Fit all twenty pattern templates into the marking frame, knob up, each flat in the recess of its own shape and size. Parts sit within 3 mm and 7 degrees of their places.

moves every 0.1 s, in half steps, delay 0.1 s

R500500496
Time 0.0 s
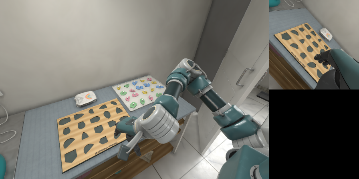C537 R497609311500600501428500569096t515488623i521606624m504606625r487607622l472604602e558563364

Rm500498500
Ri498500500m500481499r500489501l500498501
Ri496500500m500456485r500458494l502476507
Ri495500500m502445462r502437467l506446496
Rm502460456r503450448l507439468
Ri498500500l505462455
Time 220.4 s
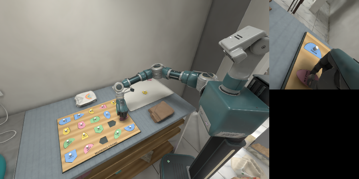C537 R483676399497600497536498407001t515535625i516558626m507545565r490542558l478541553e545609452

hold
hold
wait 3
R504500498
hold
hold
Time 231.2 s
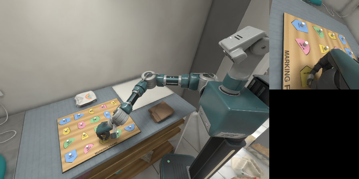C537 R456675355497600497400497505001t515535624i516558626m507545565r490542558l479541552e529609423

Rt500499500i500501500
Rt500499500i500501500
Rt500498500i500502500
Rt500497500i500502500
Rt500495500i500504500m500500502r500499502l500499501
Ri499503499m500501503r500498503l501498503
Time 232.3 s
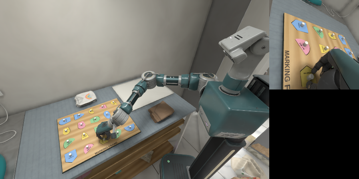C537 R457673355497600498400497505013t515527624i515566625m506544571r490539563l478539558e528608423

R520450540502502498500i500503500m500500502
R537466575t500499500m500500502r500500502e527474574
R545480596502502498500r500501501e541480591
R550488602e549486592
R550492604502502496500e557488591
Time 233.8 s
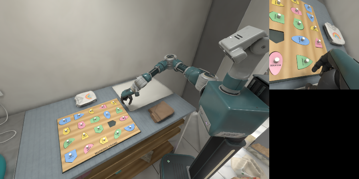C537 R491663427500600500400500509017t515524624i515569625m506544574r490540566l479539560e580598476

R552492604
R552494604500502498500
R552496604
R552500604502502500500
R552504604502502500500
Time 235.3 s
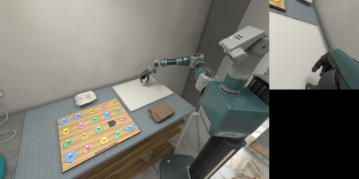C537 R531665511500600499401500513017t515524624i515569625m506544574r490540566l479539560e629598478

R552502602
R552502600500502500500
R549504598
R547508590
R535514571
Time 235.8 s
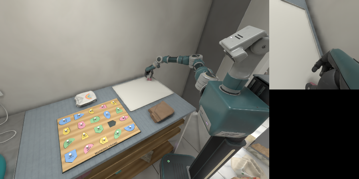C537 R542667534500600499401500515017t515524624i515569625m506544574r490540566l479539560e625599479

R524516546
R512510521
hold
hold
hold
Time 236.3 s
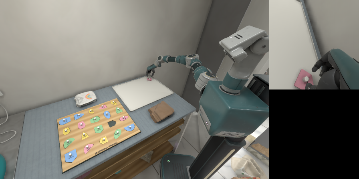C537 R545669541500600500401500515017t515524624i515569625m506544574r490540566l479539560e621599480

hold
hold
R503496494
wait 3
R498504496t500503500i500497500
R496512496i500498500
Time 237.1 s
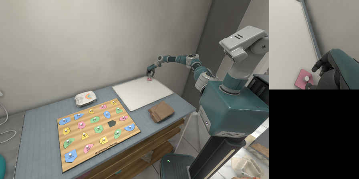C537 R545669541500600500401500515016t515525624i515569625m506544574r490540566l479539560e621599480

R496518496t501507499i501493499m500500498r500500498l500500498
R498520496t500499500i499500500m500500501r500500501l500499500
R500520496502500500500t500503499i500496499m500499500r500500499l500500499
R502518496t500499501i500500501m500500501r500500501l500500501
R502512496t500503501i500497501
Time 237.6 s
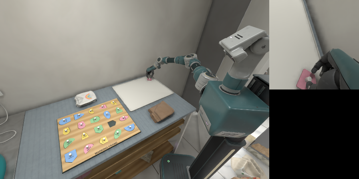C537 R544675541500600500401500515010t515529624i515564625m506543574r490540565l479539559e618599480

R502508496i500497501m500500501
Rt500505500i500494500
Rt500506500i501493500
Rt500506500i501493500
Rt500501499i500497499
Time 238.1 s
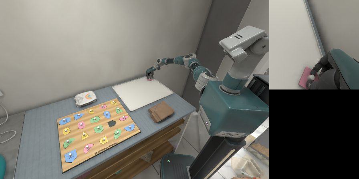C537 R544677541500600500401500515003t515533625i516559626m506543574r490540566l479539559e617599480

Rt500505498i501494497m500500499r500500499l500500499
Rt500508497i501492497m500500497r500500497l501500497
R501494494t501508498
R501474494500502500500t501508498m500500497r500500497l501501497
R499452490m500500497r500500497l500500498
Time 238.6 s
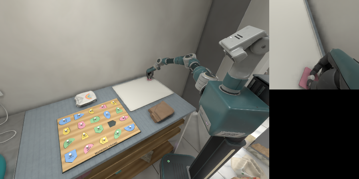C537 R544675541500600500401500515001t515534624i516557626m506543571r490540563l479539556e618599480

R489446467500508500500m500500497l500500498
R472454438500514500500m500500497r500500497l500500498
R458468414500516500500
R451480402500516500500m500500497r500501498l500501498e526498494
R448490398500518500500e514500497
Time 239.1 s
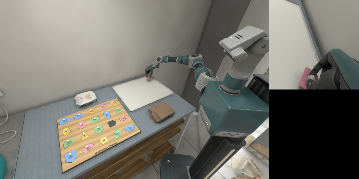C537 R536665526500600500403500525001t515534624i516557626m506544567r490540559l479540553e628598479

R446490399500518502500
R446492399500518502500m500501498r500501499l500501499
R446492399500518500500
R446492397500518500500
R446492397500516500500
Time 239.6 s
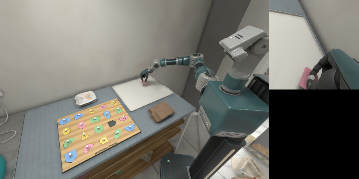C537 R522663500500600500408500540002t515534624i516557626m507545565r490542558l478541552e625597479

R448492398498516502500
R446490399498518502500
R446492397500518500500
R446492397500516500500
R448492396500516500500
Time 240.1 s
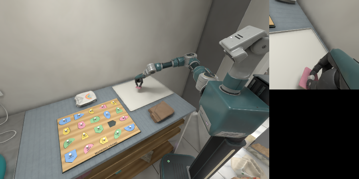C537 R509662474500600500415500552002t515534624i516557626m507545564r490542558l478541552e609597481

R448494396500518500500
R448498396500518502500e397498490
R446502397500516502500
R446502399500516500500
R448506396500516500500
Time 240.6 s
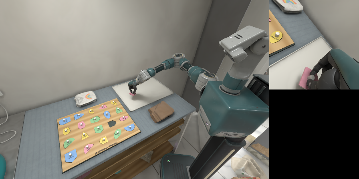C537 R496662451500600500422500563002t515534624i516557626m507545564r490542558l478541552e583598477

R450506396500516500500
R450506396500516500500e392504446
R448504396500516500500
R448504396500516502500
R450506396500516502500
